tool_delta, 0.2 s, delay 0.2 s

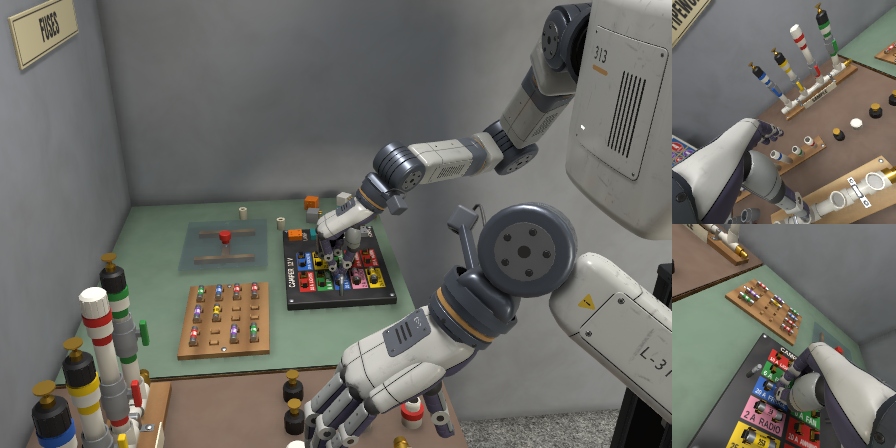R 2 590 969, -2 100 -1, -100 -3 -8, 0, tips 14 39 125, 17 50 125, 6 44 68, -10 41 61, -21 41 55. L 42 425 413, 0 100 0, 99 0 12, 96, tips 15 12 123, 21 -106 124, 4 -106 125, -13 -107 122, -28 -104 102. Base. Camera 629, 0 46 89, 100 0 0

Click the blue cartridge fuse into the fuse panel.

R502497523503500500500t501509498i501492497m500500500r500500500l501499501 L503496501500500500500 B500500500
